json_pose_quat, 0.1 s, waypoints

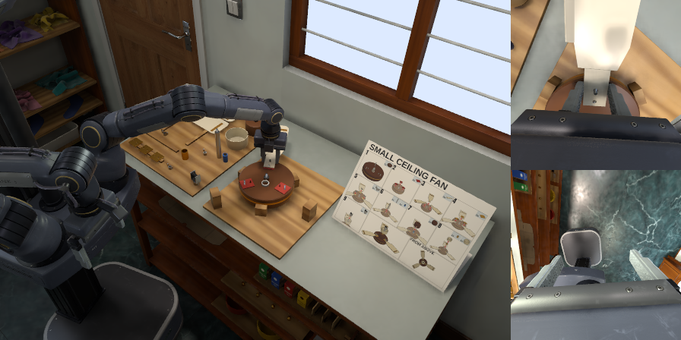R 395 -207 400, 0 0 -100, 0 -100 0, 110. L 520 501 95, -1 5 -100, 98 21 0, 40. Base. Camera 948 -627 1201, -29 66 -69, 92 39 -1
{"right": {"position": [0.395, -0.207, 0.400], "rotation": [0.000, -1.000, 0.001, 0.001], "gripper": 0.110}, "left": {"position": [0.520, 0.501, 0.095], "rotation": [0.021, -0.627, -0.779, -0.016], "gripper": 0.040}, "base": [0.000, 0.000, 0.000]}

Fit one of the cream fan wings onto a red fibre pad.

{"right": {"position": [0.395, -0.206, 0.400], "rotation": [0.000, -1.000, 0.001, 0.000]}, "left": {"position": [0.520, 0.501, 0.092], "rotation": [0.020, -0.627, -0.778, -0.018], "gripper": 0.054}, "base": [0.001, 0.000, 0.000]}
